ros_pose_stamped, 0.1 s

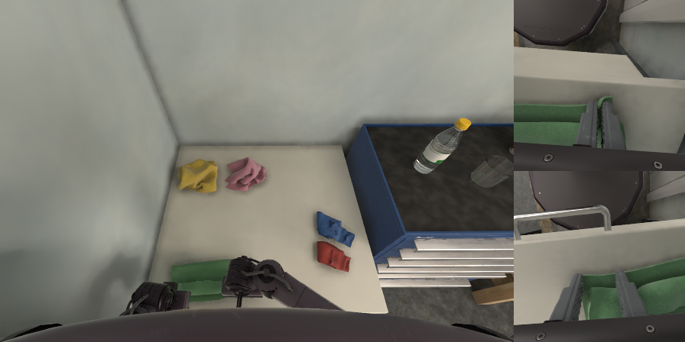R 246 39 821, -5 0 -100, 1 100 0, 36. L 225 241 816, 9 0 -100, 1 100 0, 4. Base. Head 0 54. Camera 124 0 1644, 58 0 -81, 0 -100 0
right_pose: {position: {x: 0.2456, y: 0.0388, z: 0.8210}, orientation: {x: -0.004, y: -1.000, z: 0.001, w: 0.023}}
right_gripper: {position: 0.0360}
left_pose: {position: {x: 0.2250, y: 0.2410, z: 0.8157}, orientation: {x: 0.004, y: 0.999, z: 0.000, w: 0.045}}
left_gripper: {position: 0.0042}
base: {forward: 0.0000, left: 0.0000, turn_left: 0.000}
head: {pan: 0.000, tilt: 0.950}

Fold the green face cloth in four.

right_pose: {position: {x: 0.2468, y: 0.0404, z: 0.8210}, orientation: {x: -0.004, y: -1.000, z: 0.002, w: 0.029}}
left_pose: {position: {x: 0.2247, y: 0.2411, z: 0.8135}, orientation: {x: 0.003, y: 0.999, z: 0.000, w: 0.043}}
left_gripper: {position: 0.0000}
base: {forward: 0.0001, left: 0.0000, turn_left: 0.000}
